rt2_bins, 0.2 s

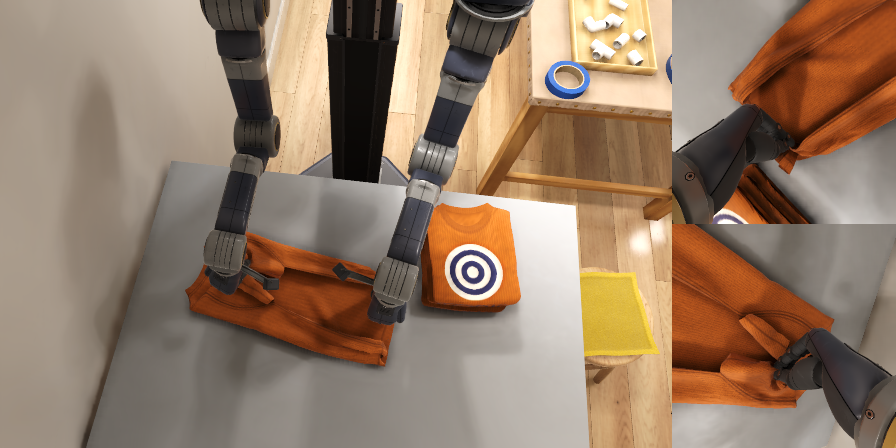R 423 -209 814, -61 9 -79, 69 -43 -58, 0, tips 16 39 125, 22 52 126, 7 50 125, -12 47 122, -27 49 110. L 441 109 812, -61 9 -79, -78 11 62, 0, tips 13 -51 123, 23 -50 126, 4 -50 126, -13 -47 122, -28 -49 109. Base. Camera 739 56 1890, -38 -6 -92, -13 99 -1

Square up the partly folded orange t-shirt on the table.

0 131 128 130 130 128 128 255 128 128 128 128 128 128 128 128 128 128 128 128 128 128 128 131 128 129 129 132 128 254 128 128 128 128 128 128 128 128 128 128 128 128 128 128 128 128 128 128
